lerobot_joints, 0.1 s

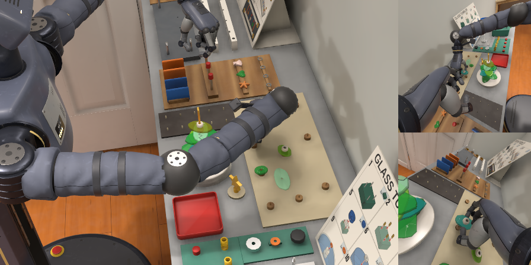R joints 84 7 -86 48 119 -73 -53, 590 49 875, -19 -1 -98, -3 100 0, 15, tips 17 26 107, 17 66 108, 6 45 63, -10 43 56, -22 42 50. L joints 89 64 -66 111 110 -72 14, 460 180 1047, -24 -25 -94, -74 67 1, 16, tips 17 -26 107, 18 -68 108, 7 -44 74, -9 -41 66, -21 -39 60. Torso joints 606. Camera 459 -1107 2012, -1 72 -69, 99 -7 -8
{"right_j1.pos": 84.2, "right_j2.pos": 6.7, "right_j3.pos": -86.2, "right_j4.pos": 48.3, "right_j5.pos": 119.1, "right_j6.pos": -73.1, "right_j7.pos": -52.5, "right_grip.pos": 16, "right_thumb_x.pos": 17.1, "right_thumb_y.pos": 25.6, "right_thumb_z.pos": 106.6, "right_index_x.pos": 17.2, "right_index_y.pos": 66.4, "right_index_z.pos": 108.1, "right_middle_x.pos": 6.2, "right_middle_y.pos": 44.8, "right_middle_z.pos": 62.7, "right_ring_x.pos": -9.9, "right_ring_y.pos": 43.3, "right_ring_z.pos": 55.7, "right_little_x.pos": -21.7, "right_little_y.pos": 41.8, "right_little_z.pos": 50.5, "left_j1.pos": 88.8, "left_j2.pos": 63.6, "left_j3.pos": -66.3, "left_j4.pos": 111.1, "left_j5.pos": 110.3, "left_j6.pos": -72.2, "left_j7.pos": 14.2, "left_grip.pos": 16, "left_thumb_x.pos": 17.3, "left_thumb_y.pos": -25.5, "left_thumb_z.pos": 106.9, "left_index_x.pos": 17.6, "left_index_y.pos": -68.5, "left_index_z.pos": 107.9, "left_middle_x.pos": 6.6, "left_middle_y.pos": -43.6, "left_middle_z.pos": 74.2, "left_ring_x.pos": -9.5, "left_ring_y.pos": -40.6, "left_ring_z.pos": 65.7, "left_little_x.pos": -21.3, "left_little_y.pos": -38.9, "left_little_z.pos": 59.8, "t1.pos": 606.0}

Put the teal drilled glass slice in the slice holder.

{"right_j1.pos": 82.6, "right_j2.pos": 7.2, "right_j3.pos": -88.7, "right_j4.pos": 49.1, "right_j5.pos": 119.5, "right_j6.pos": -68.8, "right_j7.pos": -52.4, "right_grip.pos": 0, "right_thumb_x.pos": 17.5, "right_thumb_y.pos": 32.6, "right_thumb_z.pos": 103.7, "right_index_x.pos": 19.4, "right_index_y.pos": 56.4, "right_index_z.pos": 103.8, "right_middle_x.pos": 6.3, "right_middle_y.pos": 44.8, "right_middle_z.pos": 62.7, "right_ring_x.pos": -10.0, "right_ring_y.pos": 43.5, "right_ring_z.pos": 55.5, "right_little_x.pos": -21.3, "right_little_y.pos": 41.8, "right_little_z.pos": 50.4, "left_j1.pos": 89.0, "left_j2.pos": 63.6, "left_j3.pos": -66.2, "left_j4.pos": 111.1, "left_j5.pos": 110.4, "left_j6.pos": -72.3, "left_j7.pos": 14.3, "left_grip.pos": 16, "left_thumb_x.pos": 17.2, "left_thumb_y.pos": -25.5, "left_thumb_z.pos": 107.1, "left_index_x.pos": 17.3, "left_index_y.pos": -68.3, "left_index_z.pos": 107.9, "left_middle_x.pos": 6.6, "left_middle_y.pos": -43.6, "left_middle_z.pos": 73.8, "left_ring_x.pos": -9.5, "left_ring_y.pos": -40.7, "left_ring_z.pos": 65.7, "left_little_x.pos": -21.1, "left_little_y.pos": -38.9, "left_little_z.pos": 59.9, "t1.pos": 605.2}
